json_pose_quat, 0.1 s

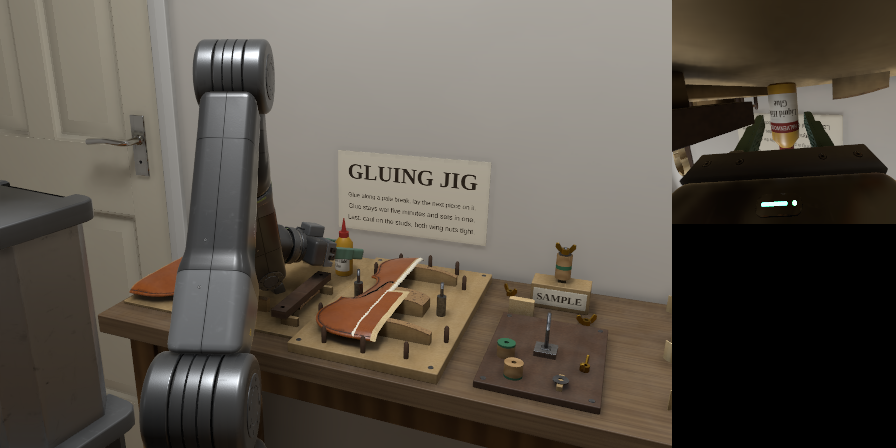R 641 137 52, 88 -39 -27, 40 91 -1, 56. Base. Camera -416 -460 507, 82 48 -31, 50 -86 -1
{"arm": {"position": [0.641, 0.137, 0.052], "rotation": [0.589, 0.163, 0.781, -0.126], "gripper": 0.056}, "base": [0.000, 0.000, 0.000]}

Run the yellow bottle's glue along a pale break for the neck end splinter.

{"arm": {"position": [0.641, 0.136, 0.052], "rotation": [0.590, 0.169, 0.779, -0.126], "gripper": 0.029}}
